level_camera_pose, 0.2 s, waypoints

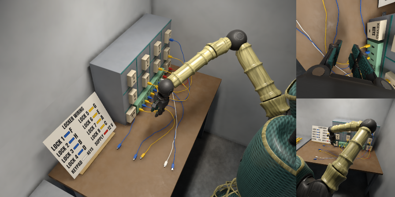R 53 1081 973, -19 98 12, -56 -21 80, 32. Base. Camera 1265, 0 71 71, 100 0 0
R513770493481598512444479580032 B500500500

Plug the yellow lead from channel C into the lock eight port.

R509776481482598503436487576032
